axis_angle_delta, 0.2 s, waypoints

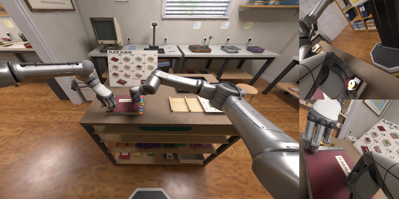R 637 111 43, 1 18 -98, 77 63 12, 0, tips 22 48 87, 19 51 134, 7 47 80, -11 44 72. L 581 265 56, 1 0 -100, 39 92 0, 34, tips 15 -26 134, 26 -76 135, 6 -76 135, -11 -43 72. Base. Head 0 42. Camera 138 2 517, 74 0 -67, 0 -100 0

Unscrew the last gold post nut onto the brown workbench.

right position: 0.0 -0.1 -0.9; rotation: -0.73 0.68 -0.02 0.6; thumb: 0.0 0.0 0.1; index: -0.2 0.7 0.2; middle: -0.1 0.0 -0.1; ring: 0.0 0.0 0.0
left position: 0.1 0.0 -0.2; rotation: 0.01 0.02 -1.00 29.0; gripper: 3.3; thumb: 0.0 -0.1 0.0; index: 0.0 0.0 0.0; middle: 0.1 0.1 0.0; ring: 0.0 0.0 0.0
base: 0.0 0.0 0.0
head: 0.2 0.1
